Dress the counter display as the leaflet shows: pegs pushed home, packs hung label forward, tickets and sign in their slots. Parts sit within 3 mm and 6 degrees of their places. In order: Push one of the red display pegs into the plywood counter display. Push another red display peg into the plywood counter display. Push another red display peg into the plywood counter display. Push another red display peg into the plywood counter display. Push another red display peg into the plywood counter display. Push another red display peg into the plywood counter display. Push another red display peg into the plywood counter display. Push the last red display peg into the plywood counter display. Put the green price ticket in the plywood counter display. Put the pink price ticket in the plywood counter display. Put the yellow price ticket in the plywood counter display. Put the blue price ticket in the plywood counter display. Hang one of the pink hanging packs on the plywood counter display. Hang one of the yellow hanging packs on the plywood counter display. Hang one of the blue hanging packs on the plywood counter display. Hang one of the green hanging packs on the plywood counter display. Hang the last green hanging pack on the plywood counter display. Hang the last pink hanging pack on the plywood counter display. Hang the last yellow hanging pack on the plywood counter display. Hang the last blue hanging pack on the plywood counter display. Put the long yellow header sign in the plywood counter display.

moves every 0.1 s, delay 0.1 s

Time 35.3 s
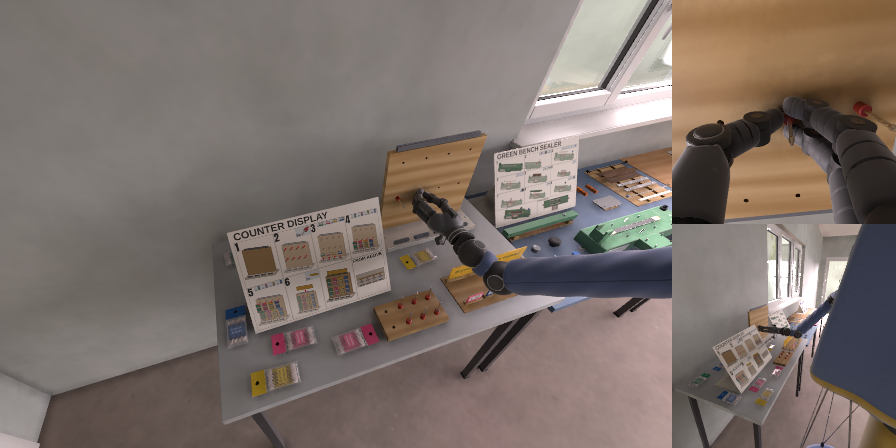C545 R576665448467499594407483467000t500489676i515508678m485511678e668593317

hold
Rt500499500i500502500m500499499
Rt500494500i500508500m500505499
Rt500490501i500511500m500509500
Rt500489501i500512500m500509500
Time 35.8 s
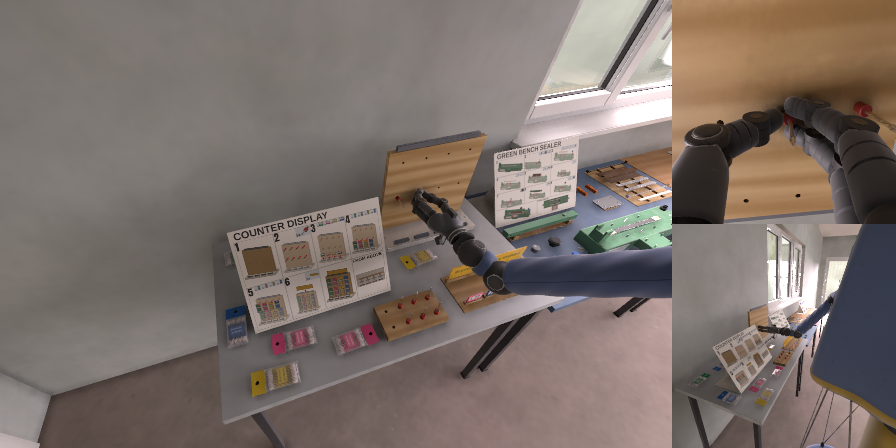C545 R576665449467499594407483467005t500486675i515513677m485514678e668593317

Rt500490502i500510501m500509501
R499498500t500491501i500504500
Rt500492501m500503500
Rt500493502i500499500m500501500
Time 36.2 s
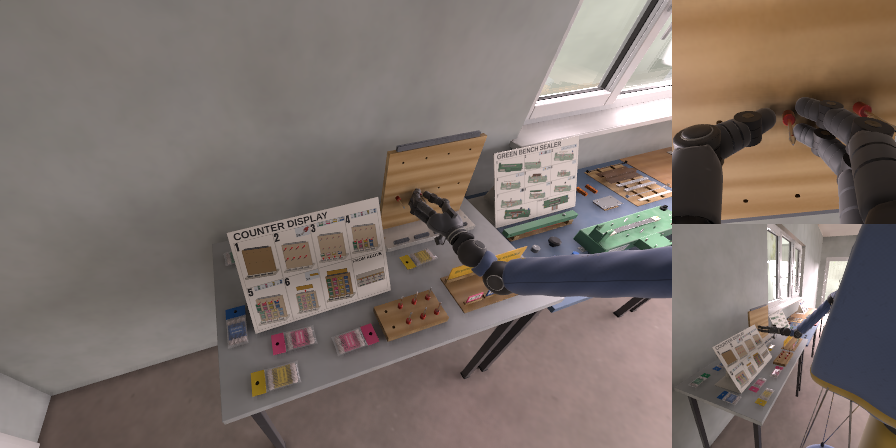C545 R576665448467499594407483467020t500478676i515521678m485521678e668593317

R500498498t500496501
R501498494t500502500i500498499m500497499
R505498483t500507498i500496499m500495499e505499493
R509498471t500509497i500495498m500494498e512494485
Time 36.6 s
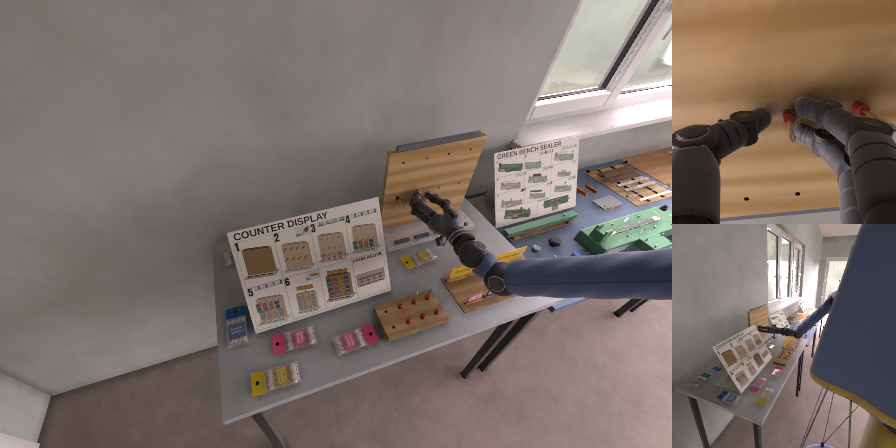C545 R577665445467499594407483467019t500478676i515519677m485520677e669592315

R511498463494500500500t500500501i500501501m500500501e520485476
R510497460488500499500e526474470
R502497460481500497500m500503501
R495498461476500496500
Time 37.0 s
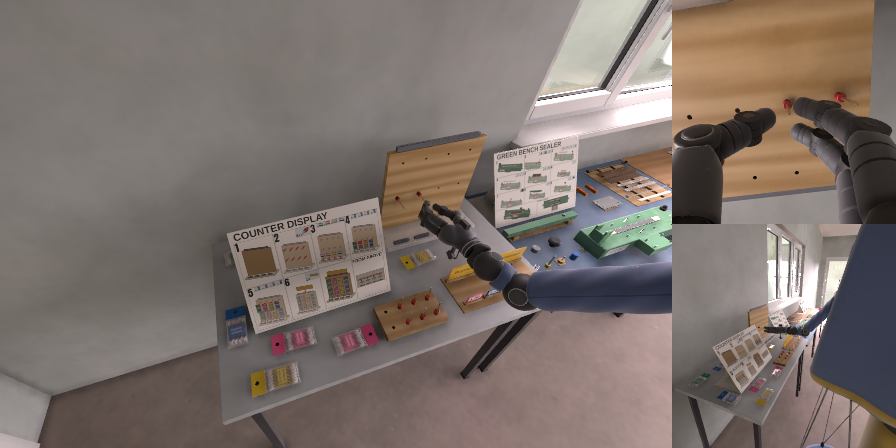C545 R581666429468515593406479471018t500479677i515520678m485519678e679582304

R491498462475500496500
R488499464476501496500
R486501465476501496500
R485501466477501496500e505475496
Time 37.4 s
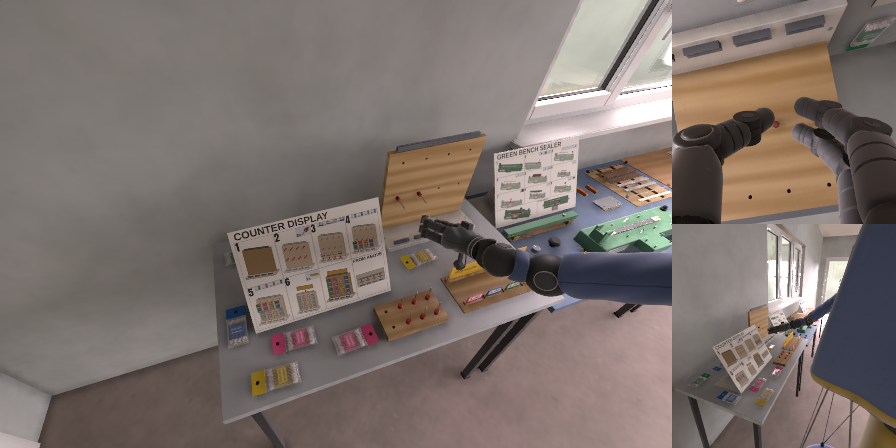C545 R576668413471548583405475481019t500478677i515520678m485520678e686571294

R487501469478502496500
R487500472478502496500
R487501473477502495500
R488501473477503494500
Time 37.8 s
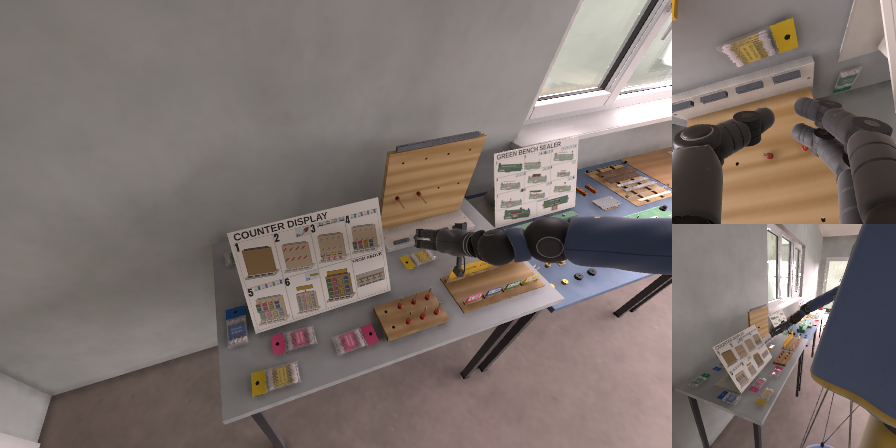C545 R571669400476572565403475492019t500478677i515520678m485520678e684563300

R489501474477504494500e478478543
R488501473476504494500
R485502465472505492500
R482503456469506490500
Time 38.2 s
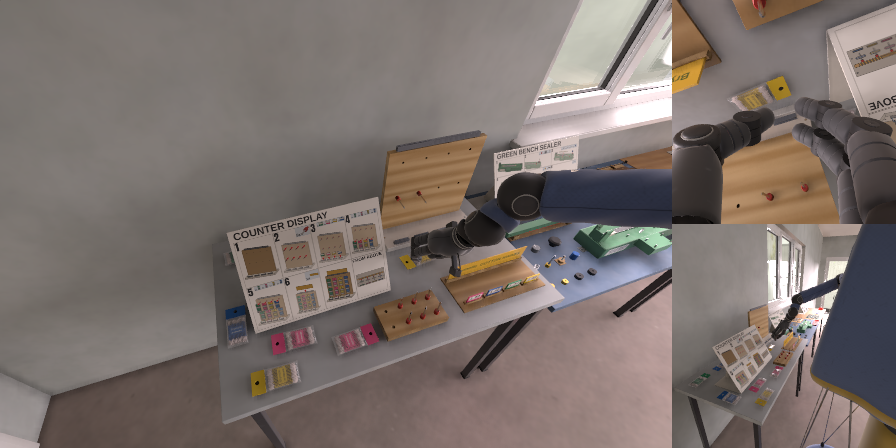C545 R567671389484589542402481503019t500478677i515520678m485520678e677556312

R480503450471507490500e454481557
R479503447476506491500e458487547
R479505447483504493500e467495535
R481506452490502495500
